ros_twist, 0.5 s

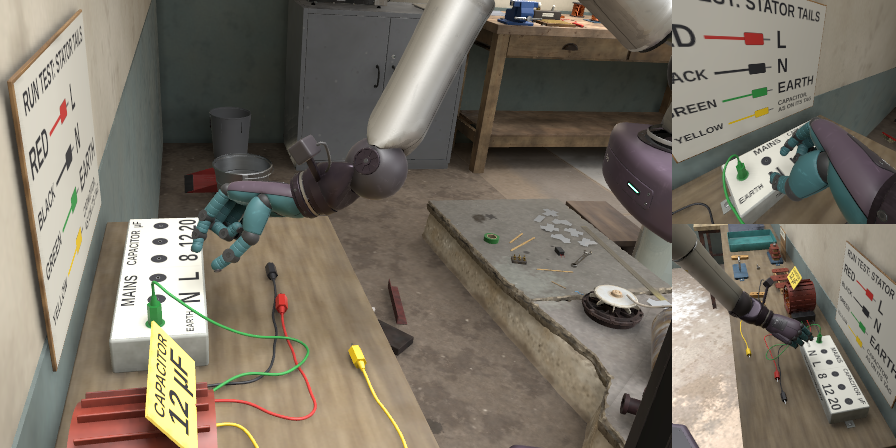R 691 191 121, 50 41 -76, 78 -60 20, 15, tips 15 26 124, 15 68 126, 6 43 74, -10 41 66, -21 39 60. Camera 491 869 509, 6 -90 -44, -99 -10 7

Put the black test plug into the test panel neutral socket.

twist: {linear: {x: -0.052, y: -0.088, z: -0.011}, angular: {x: -0.69, y: -0.08, z: 0.16}}
gripper: {position: 0.015}
thumb: {thumb_x: 0.000, thumb_y: 0.000, thumb_z: 0.000}
index: {index_x: 0.000, index_y: 0.000, index_z: 0.000}
middle: {middle_x: 0.000, middle_y: 0.000, middle_z: 0.000}
ring: {ring_x: 0.000, ring_y: 0.000, ring_z: 0.000}
little: {little_x: 0.000, little_y: 0.000, little_z: 0.000}
